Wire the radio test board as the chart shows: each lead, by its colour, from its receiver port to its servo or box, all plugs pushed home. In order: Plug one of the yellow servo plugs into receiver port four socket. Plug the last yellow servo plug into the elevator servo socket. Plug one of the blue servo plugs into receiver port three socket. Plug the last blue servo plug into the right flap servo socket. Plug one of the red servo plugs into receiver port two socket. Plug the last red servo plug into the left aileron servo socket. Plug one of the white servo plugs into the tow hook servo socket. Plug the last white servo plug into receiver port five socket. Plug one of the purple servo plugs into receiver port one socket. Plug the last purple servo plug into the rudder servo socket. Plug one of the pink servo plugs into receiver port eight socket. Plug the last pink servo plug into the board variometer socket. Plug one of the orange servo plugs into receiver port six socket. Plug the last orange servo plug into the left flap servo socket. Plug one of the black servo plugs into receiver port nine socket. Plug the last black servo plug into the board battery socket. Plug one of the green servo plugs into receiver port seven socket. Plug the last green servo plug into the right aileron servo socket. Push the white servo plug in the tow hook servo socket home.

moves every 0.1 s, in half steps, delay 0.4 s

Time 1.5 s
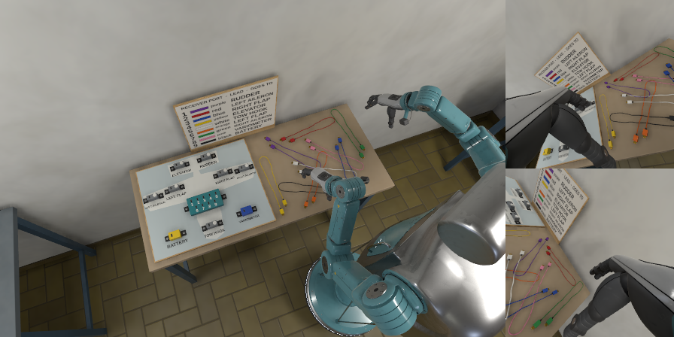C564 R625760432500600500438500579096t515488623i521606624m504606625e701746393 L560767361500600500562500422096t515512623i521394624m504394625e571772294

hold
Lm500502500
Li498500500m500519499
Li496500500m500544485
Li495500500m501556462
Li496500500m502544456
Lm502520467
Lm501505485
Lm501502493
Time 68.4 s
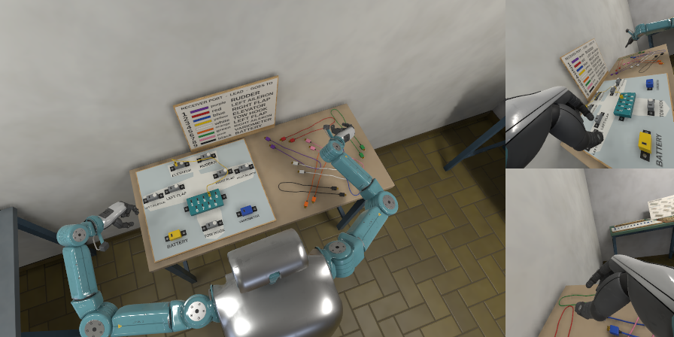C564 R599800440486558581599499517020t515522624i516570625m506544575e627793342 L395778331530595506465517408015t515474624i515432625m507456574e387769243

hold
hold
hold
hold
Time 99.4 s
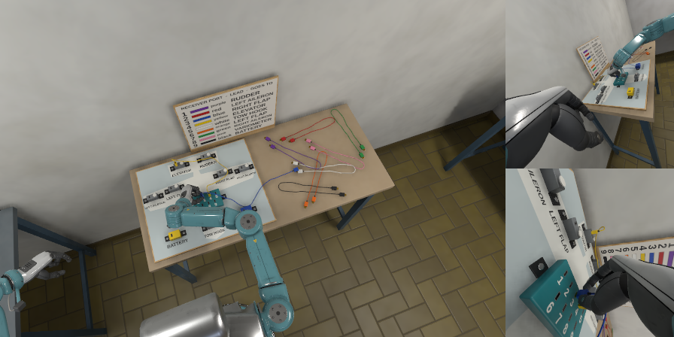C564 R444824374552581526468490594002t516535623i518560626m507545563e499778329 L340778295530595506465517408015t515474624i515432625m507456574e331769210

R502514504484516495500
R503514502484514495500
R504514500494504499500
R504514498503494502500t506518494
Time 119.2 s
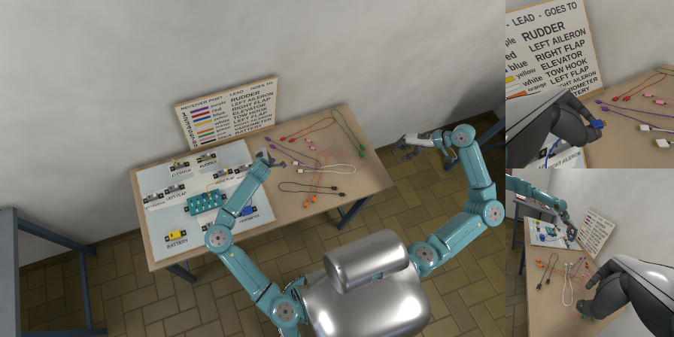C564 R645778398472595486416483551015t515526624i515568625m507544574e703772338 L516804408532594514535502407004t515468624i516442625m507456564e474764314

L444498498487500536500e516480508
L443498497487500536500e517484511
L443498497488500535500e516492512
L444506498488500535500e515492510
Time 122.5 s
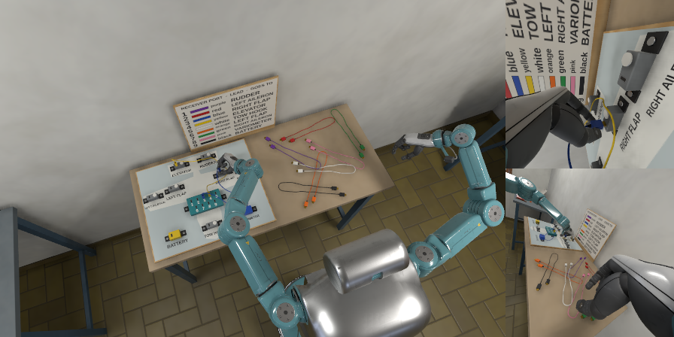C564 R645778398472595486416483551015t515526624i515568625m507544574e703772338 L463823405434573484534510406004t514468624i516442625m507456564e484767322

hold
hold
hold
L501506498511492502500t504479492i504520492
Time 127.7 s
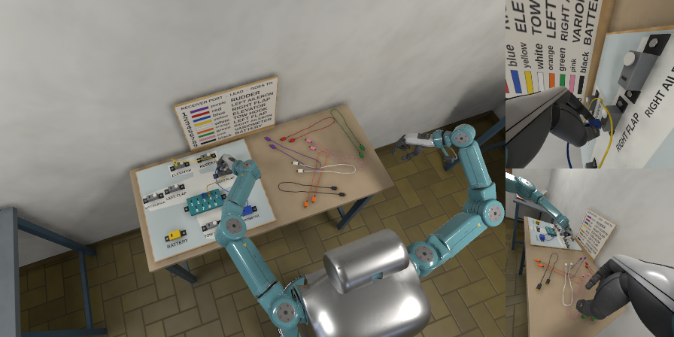C564 R645778398472595486416483551015t515526624i515568625m507544574e703772338 L463824405439578486531508405002t514464624i516441626m507455563e481767320

L504510500506486509500t508466482i508538479e523504519
L506512501507484511500
L508514503504484509500t508465482
L505516503493480500500
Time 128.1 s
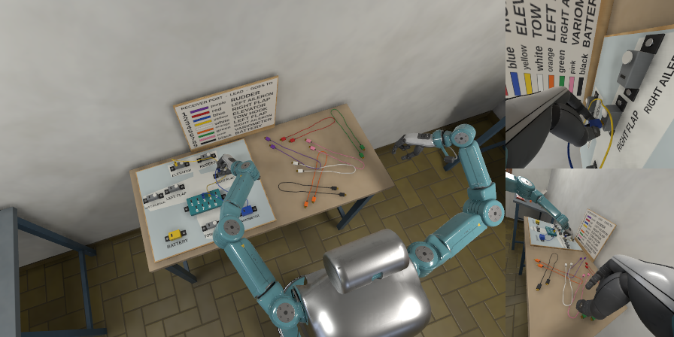C564 R645778398472595487416483551015t515526624i515568625m507544574e703772338 L463824404439578487532509406002t514464624i516441626m507455563e481767320

L505518503481480493500
L507520500482496491500
L509522496490512494500
L507522493501518498500t512467483
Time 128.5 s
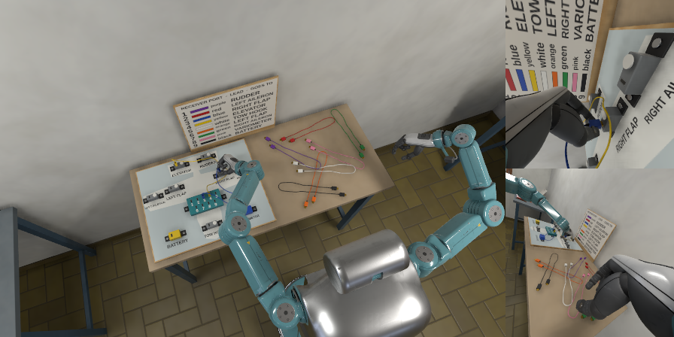C564 R645778398472595487416483551015t515526624i515568625m507544574e703772338 L464824405436574480543513411001t512464623i516440626m507455563e488769325

L505522492508516503500t508467483i508539478
L505524492514514504500
L503524492514512504500
L503524492511504502500
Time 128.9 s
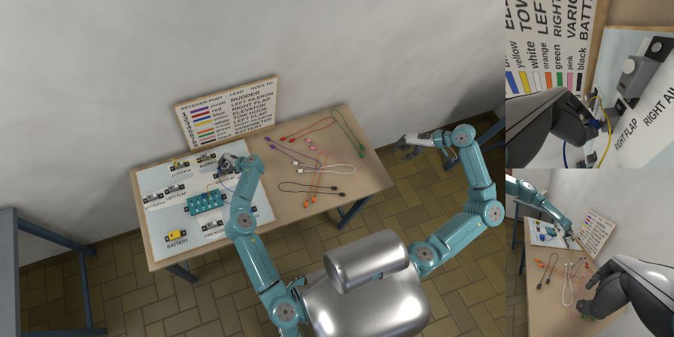C564 R645778398472595487416483551015t515526624i515568625m507544574e703772338 L464824405437574476541506409001t511463623i515440626m507455563e490770326

L503522495504494500500
L502522497495486497500
L503520499486484492500
L503520499481482488500
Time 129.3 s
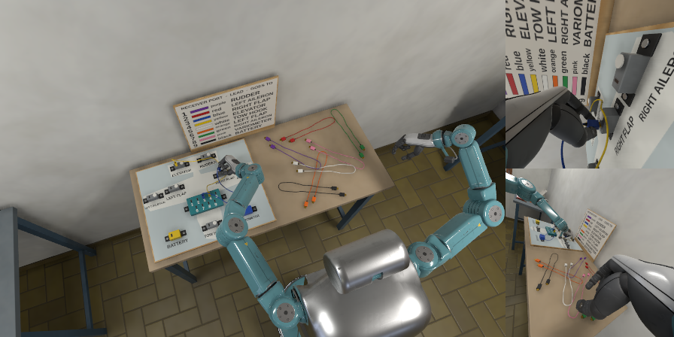C564 R645778398472595486416483551015t515526624i515568625m507544574e703772338 L464825405432573491533519408000t508462622i516439626m507455563e482768321

L502520497480484490500
L503520495493496496500
L505518492504508500500
L502512489501516498500e470484484
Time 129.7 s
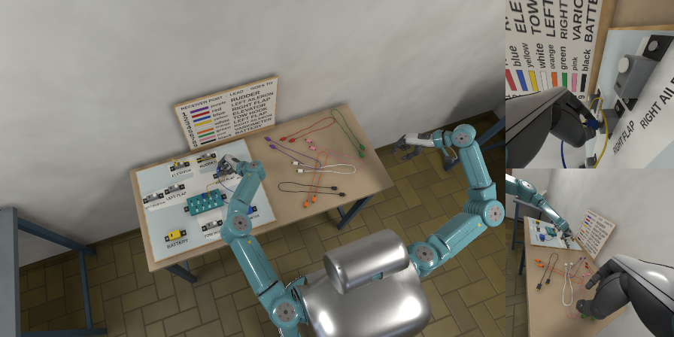C564 R645778398472595486416483551015t515526624i515568625m507544574e703772338 L464825405436574479544513411000t507461621i516439626m507455563e489771325

L500506493493520496500
L499504494489522495500
L499502494489520495500
L500504496492512497500
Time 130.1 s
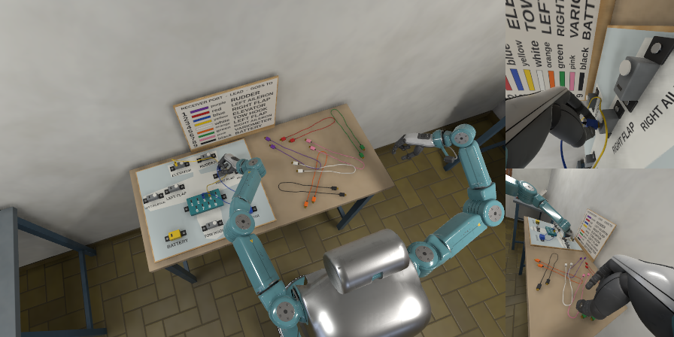C564 R645778398472595486416483551015t515526624i515568625m507544574e703772338 L464825405436574481541513410000t506460621i516438627m507455563e487770325

L499504497497506498500
Lt509470485i508541477
hold
hold
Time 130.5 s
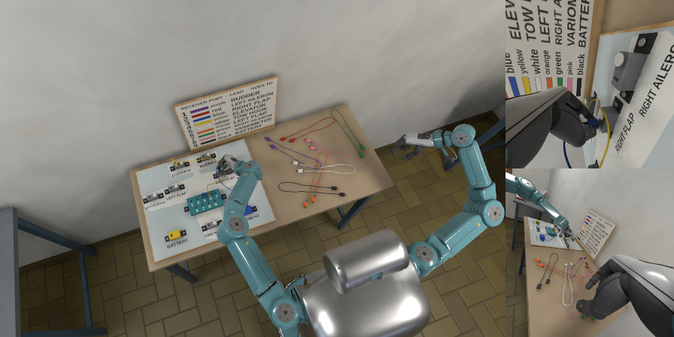C564 R645778398472595486416483551015t515526624i515568625m507544574e703772338 L464825405435574485530507405000t509461622i516438627m507455563e483767322

L502504497t504484494i503523492
L503502495t500499500i501500500
Lt501501500i501499500
L499502497499500497500t501502500i501499500
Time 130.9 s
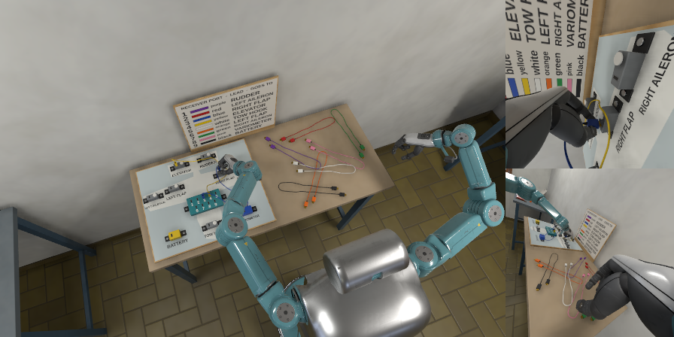C564 R645778398472595486416483551015t515526624i515568625m507544574e703772338 L464825405435575486529506404000t509461622i516438627m507455563e483767322

L497500498503500488500i500500499
L497498498506498475500t500503500i500499499
L496498500507498469500t502508501i499496498m500502503
L496498500508500468500t504509502i500497499m500501504
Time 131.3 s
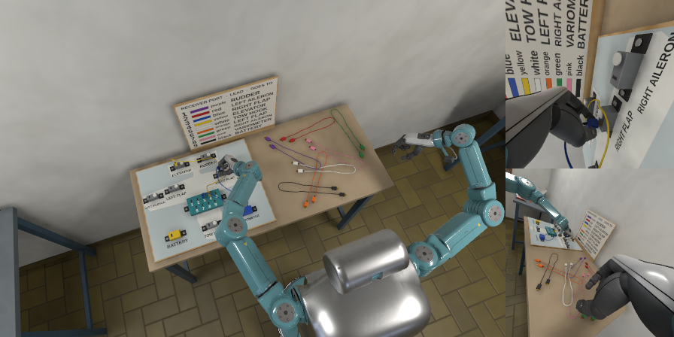C564 R645778398472595486416483551015t515526624i515568625m507544574e703772338 L464825404436575485529506404003t509462622i516434627m507455563e482767321

L494498499508500468500t505507502i500499499m500502507
L494496499508500468500i500501500m499501507
L494490499507500469500i500502500m499500506
L493484500507498469500m500500502
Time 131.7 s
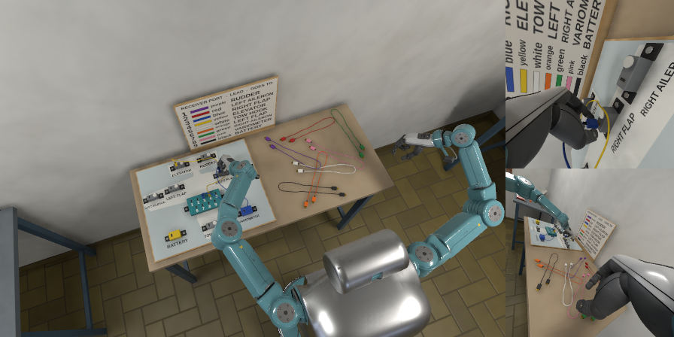C564 R645778398472595486416483551015t515526624i515568625m507544574e703772338 L464825404452587489531504405010t511469623i515432625m507456565e477767317

L493482500507498469500t501500500m500500502
L494482501508500468500m500500502e484496481
L493480500508500468500
L493480500508498472500
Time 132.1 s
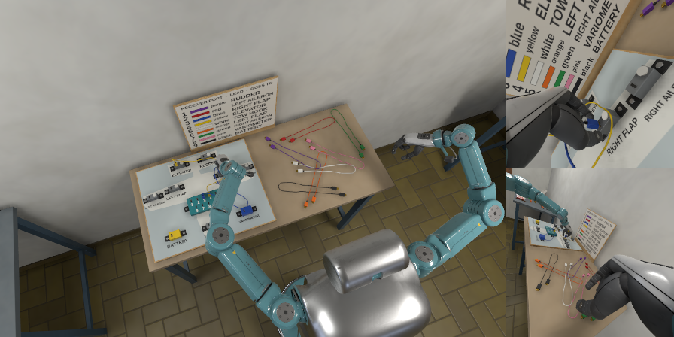C564 R645778398472595486416483551015t515526624i515568625m507544574e703772338 L463823404474596494532502405013t514472624i515433626m506457572e472767313

L497490498504498482500
hold
hold
hold
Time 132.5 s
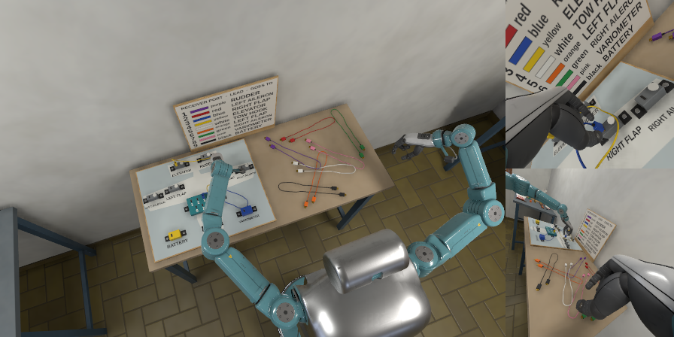C564 R645778398472595486416483551015t515526624i515568625m507544574e703772338 L463820405495600499533500405012t515472624i515433626m506457574e470767310

hold
hold
L500502500
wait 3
L497500501t500496500i500505500
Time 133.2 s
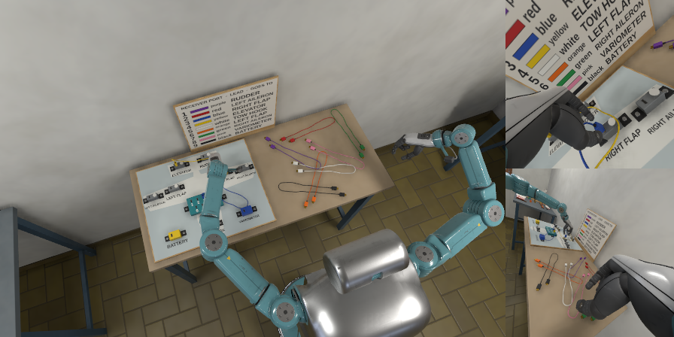C564 R645778398472595486416483551015t515526624i515568625m507544574e703772338 L463819405500600500533500406012t515472624i515433626m506457574e468768309

L493500503
Lt500496500i500505500
Lt500496500i500506500
hold
Lt500496500
L500504500t501498500i501504499
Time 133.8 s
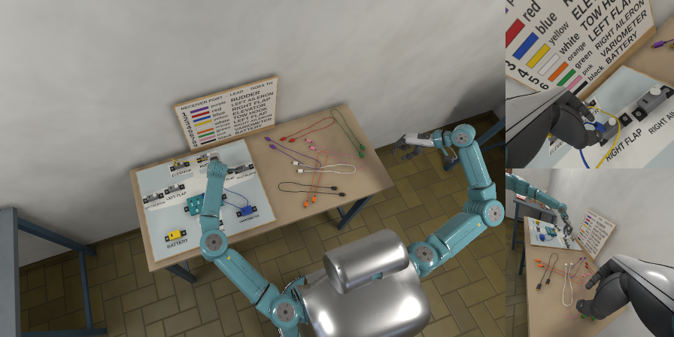C564 R645778398472595486416483551015t515526624i515568625m507544574e703772338 L462819405500600500533500406007t515469624i516437626m506457574e469768309

L500506500t501490497i502512496m500500498
L501506498t500499500i500502500m500500501
L504508498t500494498i501506498m500500499
L504512498498500499500t501490497i502509497m500500497
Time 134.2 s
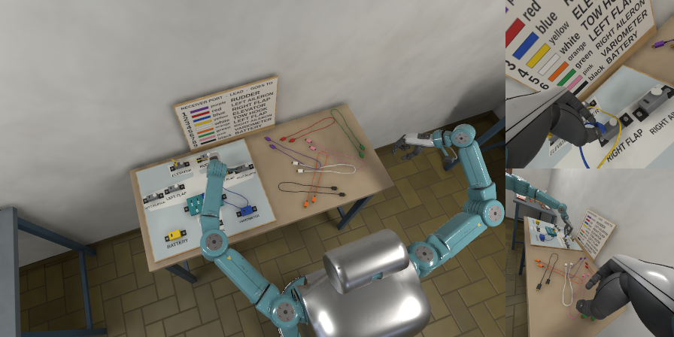C564 R645778398472595486416483551015t515526624i515568625m507544574e703772338 L462819405500600500533500406001t515465624i516442626m506457574e469768309

L502516497496500500500t501491497
L503520495499500502500t500494498i501507498m500500497
L503524492503500502500t500496499i501505498m500500497
L500528493498500499500t499498500i500504499m500500497
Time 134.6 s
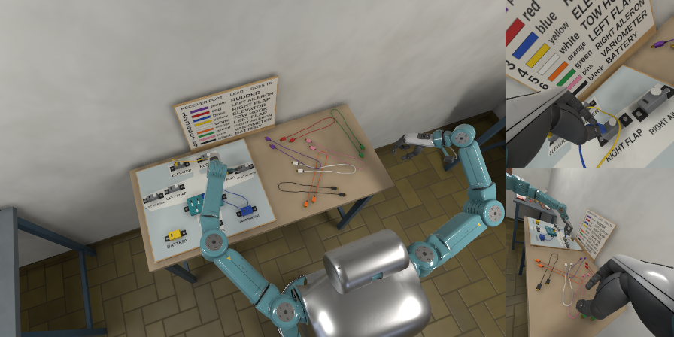C564 R645778398472595486416483551015t515526624i515568625m507544574e703772338 L463819405500600500533500406000t516462624i516446625m506457573e469768309

L498530496490500496500t499499500i500502499m500500497
L499532497t499500500i500502500m500499498
L501532494496502500500i500501500m500499500
L498526492t499501500m500500502
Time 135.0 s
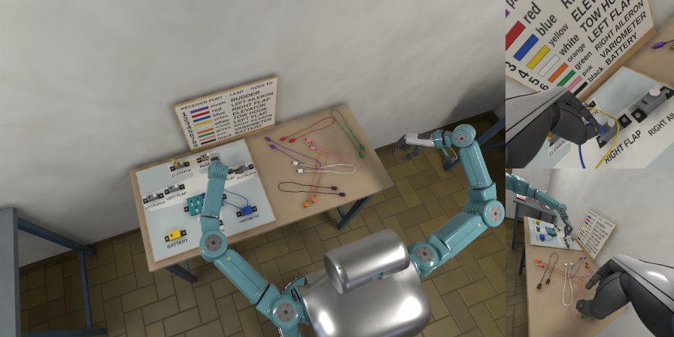C564 R645778398472595487416483551015t515526624i515568625m507544574e703772338 L463819405499600503533503406000t516462623i517446625m506457569e468768308

L497516493497500501500i500501500m500500503
L498512496i500501500m500501503
L499508497
L499506497t500501500m500500502
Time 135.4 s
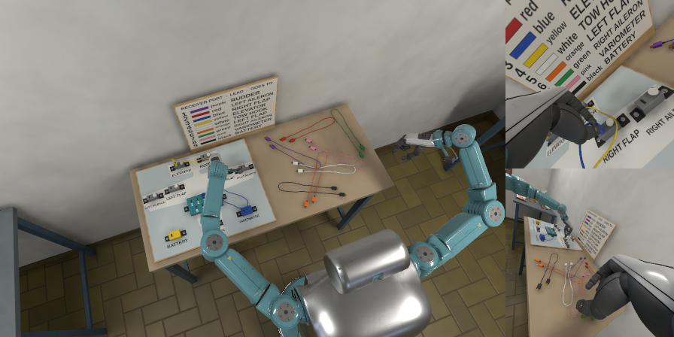C564 R645778398472595486416483551015t515526624i515568625m507544574e703772338 L463821405500600502532501405000t516462624i516446625m506456567e468769309

hold
Lt500501501i499497500m500500502
Li499496500m500500502
R499498502499502502500 Lt500503500i499493500m500500502
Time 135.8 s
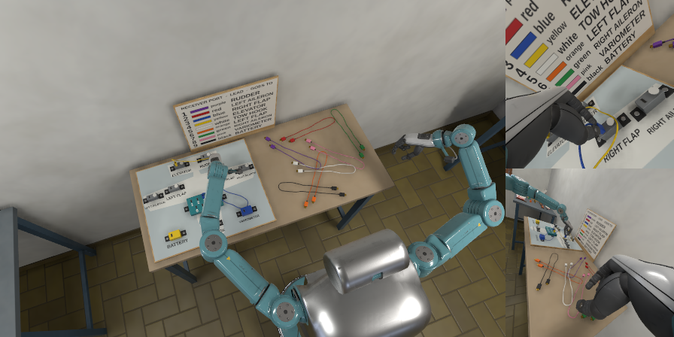C564 R645778398472595486416483551015t515526624i515568625m507544574e703772338 L463820405500600501533501405000t515463624i516446625m506457570e468769309

R490484513492510505500 L498504499t500508500i498487500m500500502
R482474524485520509500 L498500499t500510500i499484500
R472486537481524512500 L500496500i499486500
R466508543481524512500 L500488500i500496500
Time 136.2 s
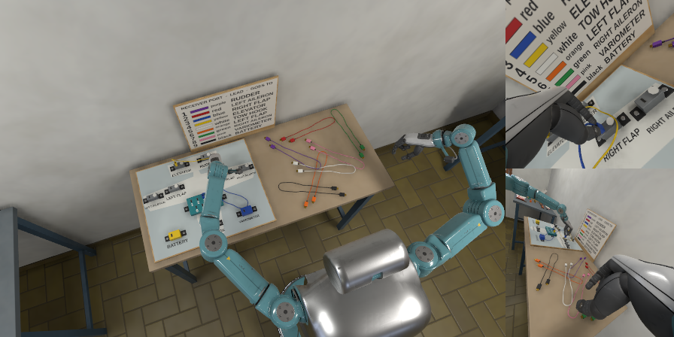C564 R645778398472595486416483551015t515526624i515568625m507544574e703772338 L463820405500600501533501405000t515464624i516444625m506457573e468769309

R460524548481524512500 L500478500i500502500
R457534551481526512500 L500468500i500504500
R454542554481526512500 L500450496i500503500
R452546558481524512500 L499432490e497462489
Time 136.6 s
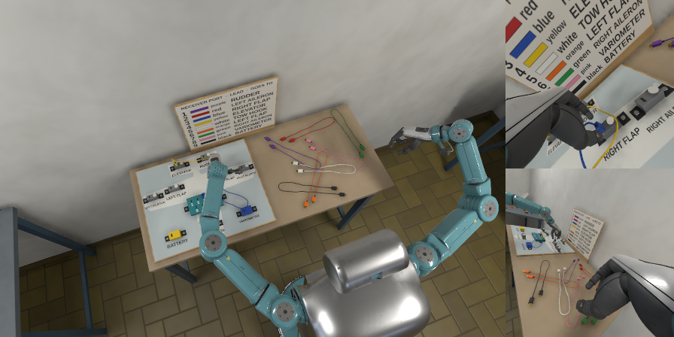C564 R639775405462590480427484566015t515526624i515568625m507544574e699773344 L463820404500600500533500405016t515473624i515428625m506457574e468768309

R451548559483524513500 L498422473502508497500
R449552560484524511500 L496420453504518493500
R446550560484524511500 L494430430505524492500
R446550560484522511500 L494442419505530489500
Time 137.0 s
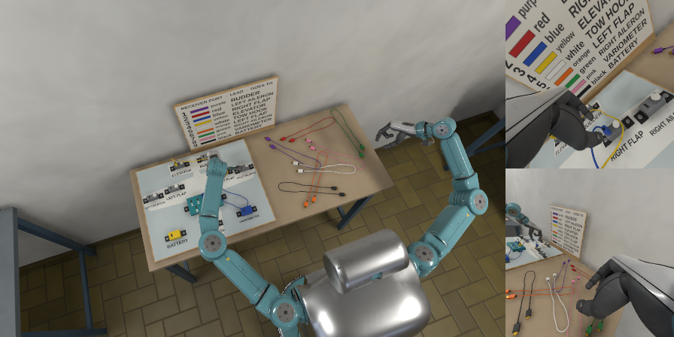C564 R629783417450583475442489580015t515526624i515568625m507544574e693776350 L463809403500600500533500405015t515474624i515431625m506457574e468763307

R446550563485520509500e448514534 L494456411506532487500
R449544560487518506500 L494466407507532485500
R468524536493512503500 L493474401508534486500
R488508511 L494478400507534488500
